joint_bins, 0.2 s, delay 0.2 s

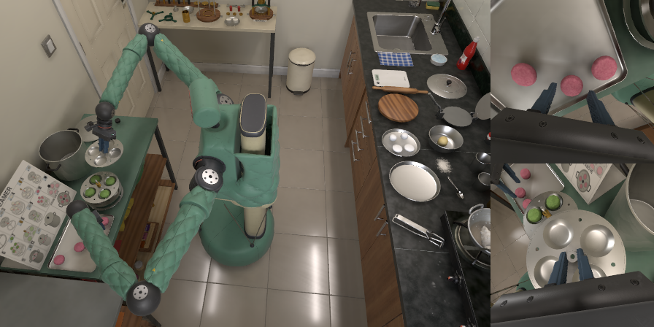R joints 125 34 -111 122 -75 47 18, 635 57 968, 20 45 -87, 91 -40 0, 19. L joints 114 78 -112 125 95 -88 1, 590 438 827, 0 0 -100, -70 -71 0, 58. Torso joints 453. Base. Camera -198 1069 2274, 7 -60 -80, -100 -9 -2

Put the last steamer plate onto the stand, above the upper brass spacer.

127 110 130 118 127 125 138 1 128 128 128 128 128 128 128 135 129 128 128 128
